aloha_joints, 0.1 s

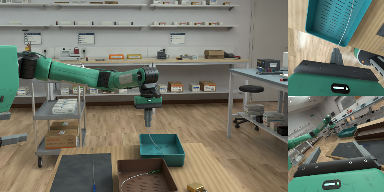R joints 38 29 -14 89 -67 74 -38, 655 -171 1002, 13 99 -7, 93 -14 -34, 110. L joints 70 47 -58 74 -108 101 -16, 694 416 890, 1 0 -100, -61 -79 0, 0. Torso joints 558. Camera 1530 -669 1265, -61 77 -18, 78 62 0
[1.225, 0.820, -1.020, 1.291, -1.885, 1.765, -0.285, 0.00, 0.659, 0.515, -0.245, 1.557, -1.170, 1.291, -0.667, 1.00, 0.558]

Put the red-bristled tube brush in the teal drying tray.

[1.235, 0.805, -1.040, 1.270, -1.884, 1.757, -0.448, 0.00, 0.659, 0.515, -0.245, 1.555, -1.170, 1.292, -0.668, 1.00, 0.558]
